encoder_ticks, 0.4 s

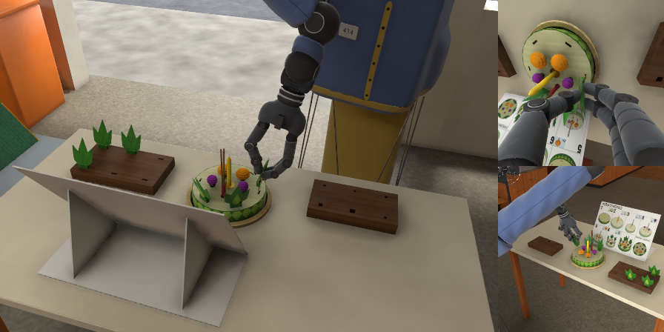R joints 122 15 -119 116 -70 1 81, 731 -27 919, 34 -14 -93, -22 95 -22, 0, tips 0 -10 176, 15 11 178, -15 12 177. Torso joints 566. Base. Camera 1451 358 1542, -69 -41 -60, -52 85 2
3437,2220,692,3364,1253,2057,2972,0,0,-10,176,15,11,178,-15,12,177,566,0,0,2048

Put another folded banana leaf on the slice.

3422,2217,686,3363,1257,2040,2975,0,0,12,164,15,-10,168,-15,-5,169,566,0,0,2048
